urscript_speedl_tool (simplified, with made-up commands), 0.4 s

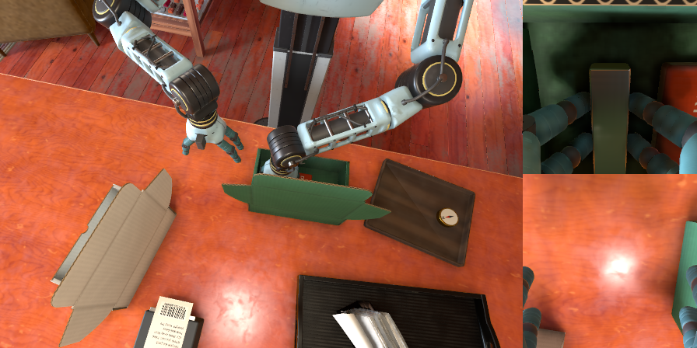R -110 620 329, 0 100 -1, 99 -1 -16, 112, tips 19 -66 131, 19 66 131, -19 66 131, -19 -66 131. L 60 722 272, 0 100 0, 99 0 -16, 23, tips 19 20 131, 19 -20 131, -19 -20 131, -19 20 131. Base. Camera 744, 2 92 39, 100 -2 0

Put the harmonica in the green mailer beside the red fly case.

right: speedl(in_tool([0.000, 0.000, 0.000, 0.00, 0.00, 0.00]), a=5)
right: rq_move(0)
right: set_thumb([0.000, 0.000, 0.000])
right: set_index([0.000, 0.000, 0.000])
right: set_middle([0.000, 0.000, 0.000])
right: set_ring([0.000, 0.000, 0.000])
left: speedl(in_tool([0.010, 0.005, -0.091, 0.00, 0.00, 0.00]), a=5)
left: rq_move(143)
left: set_thumb([0.000, 0.045, 0.002])
left: set_index([0.000, -0.052, 0.004])
left: set_middle([0.000, -0.052, 0.005])
left: set_ring([0.000, 0.049, 0.004])
set_base([0.000, 0.000, 0.000])
